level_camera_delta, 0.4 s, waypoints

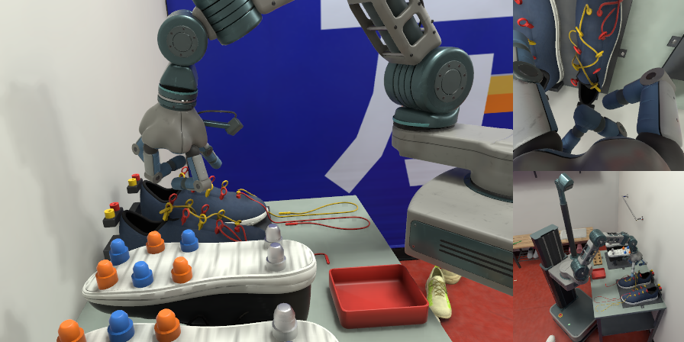R -173 258 634, -26 96 12, -58 -5 -82, 84, tips 0 -126 136, 21 0 125, 0 -24 98, -21 0 125. Base. Camera 433, -2 34 94, 100 7 0

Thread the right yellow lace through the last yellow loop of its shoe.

R490527504499502505501t500500500i500500500m500500500r500500500 B500500500
